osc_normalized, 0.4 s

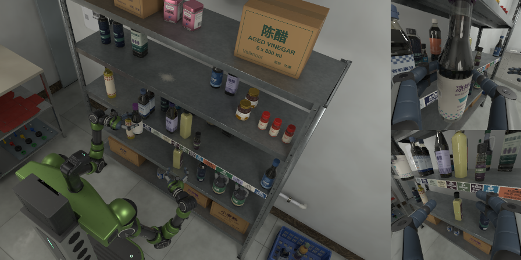R 504 -240 977, 85 52 -9, 52 -86 0, 75, tips 0 -47 146, 12 45 147, -12 45 146. L 592 132 1077, 72 -69 0, -69 -72 0, 55, tips 0 35 144, 12 -38 146, -12 -38 146. Base. Camera -342 -778 2442, 59 32 -74, 54 -84 8

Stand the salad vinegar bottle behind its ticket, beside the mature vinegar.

[0.000, -0.003, -0.001, 0.000, 0.000, 0.000, -0.20, 0.000, 0.000, 0.000, 0.000, 0.000, 0.000, 0.000, 0.000, 0.000, 0.000, -0.001, -0.001, 0.000, 0.000, 0.000, 0.36, 0.000, 0.000, 0.000, 0.000, 0.000, 0.000, 0.000, 0.000, 0.000, 0.050, -0.799, 0.000]
